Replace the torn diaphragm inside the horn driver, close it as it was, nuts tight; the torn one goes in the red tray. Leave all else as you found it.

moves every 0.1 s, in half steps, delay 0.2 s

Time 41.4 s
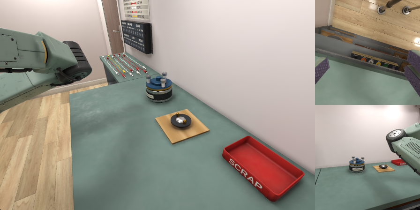C532 R422556282500600500430500571120e438528364

hold
B502498500
B506492500
B512484500
B517476500
B522470500
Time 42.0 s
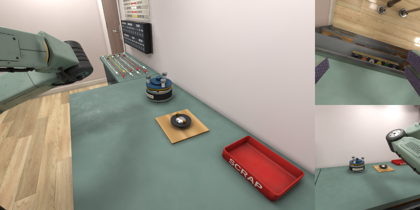C532 R424555281500600500430500571120e440528364

B526464501
B528461501
B529461501
B528463500
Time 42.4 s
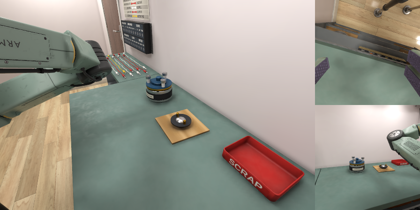C532 R441555279500600500430500571120e454528361

B525465500
B522469500
B518475501
B514482501
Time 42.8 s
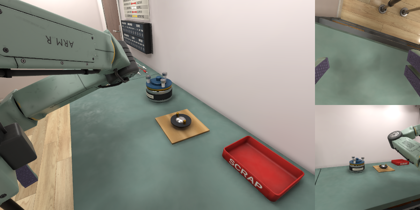C532 R460556276500600500430500571120e474528358

B508490500
hold
hold
hold
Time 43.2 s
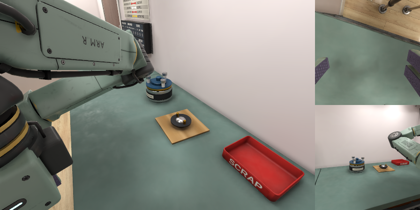C532 R469556275500600500429500571120e484528357

hold
hold
R505500522500492500465e481488533
R510498550500484500500e455472568
R519498580500472500500e424460601
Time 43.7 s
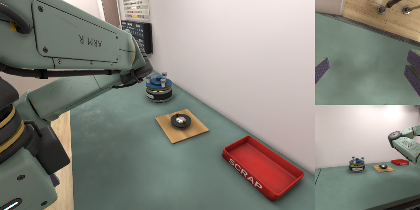C532 R468556275500600500429500571120e484528357

R522498596500464500500e402460612
R526498609500456500500e391474610
R524496612500452500500e400498597
R524498612500448500500e404508580
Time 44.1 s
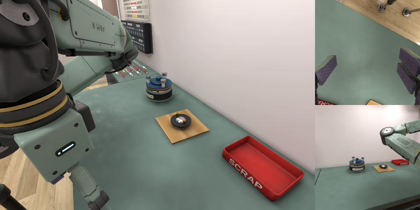C532 R472555289500600500418500557096e470522375

R526498609502446501500e390488569
R526498609502442501500e389484556
R524496609503440499500
R526498609501438498500
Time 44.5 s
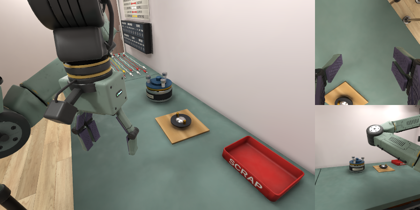C532 R477555310500600499404500527085e447521394

R527498611500436500500
R526498609502436501500
R525498608503436499500
R526498609503436499500
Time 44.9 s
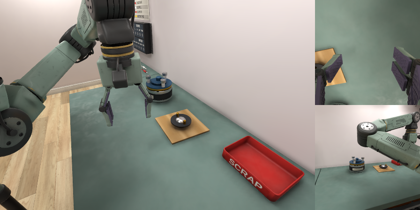C532 R483554337500600499403500476085e428521403

R526498609501434498500
R526498609500434500500
R527498611503434499500
R528498610503436499500
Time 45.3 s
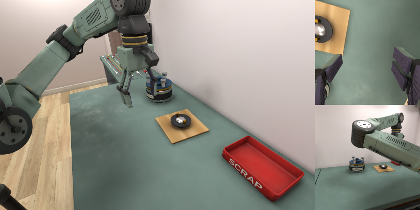C532 R488554360500600499425499434085e415521405

R527496607503436499500
R527496607503440499500
R527498607501442498500
R530498611501442498500
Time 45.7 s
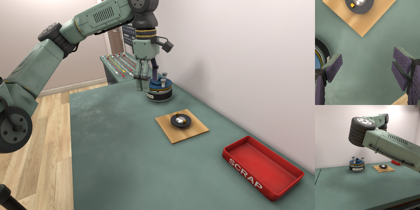C532 R494553384500600499464499407085e410519405

R528498610503446499500
R529498608503450499500
R530498606503452499500
R529498605503456499500
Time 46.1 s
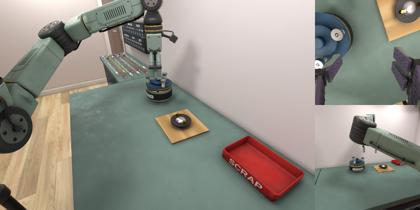C532 R499553407500600499506499400085e413517404

R526498594503464499500
R521500569503476499500
R514500540503486499500
R509500518
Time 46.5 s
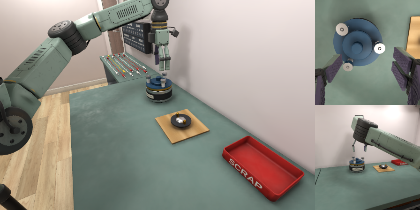C532 R505552429500600499537499407085e423518402

hold
R503500499
R501500498500500500500
hold
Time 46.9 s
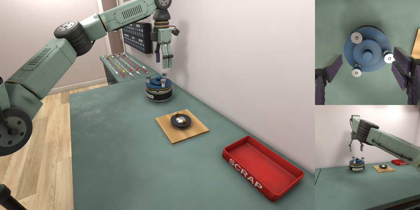C532 R506552435500600500543500410085e427518402

R500500500500506500460
R503504507500540500460
R504510512500578500460
R506514513500596500460
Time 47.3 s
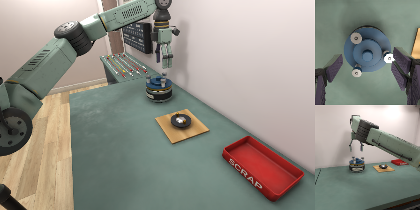C532 R506552435500600500539500408081e427518402

R504512512500600500467
R503508509500598500500
R503508509500598500500
R504510512500598500500
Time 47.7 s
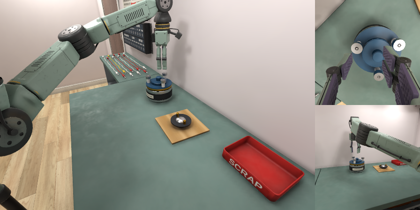C532 R507555438500600500471500404048e429521402

R502510511500598500500
R503508509500598500500
R503508509500600500500
R503510509500598500500
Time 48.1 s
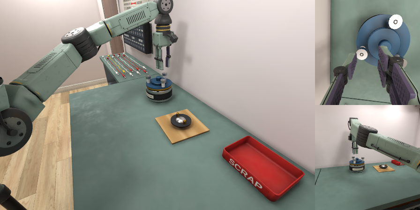C532 R508557440500600500415500448037e431523402

R503512509500598500500
R502514508500598500500
R503518507500594500500
R502524504501566498500
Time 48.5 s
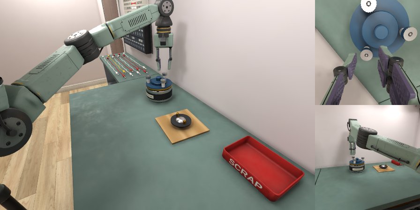C532 R509559442500600500402500518037e432525403

R501530503500536500500
R499532502500514500500
R500530500
R500518500
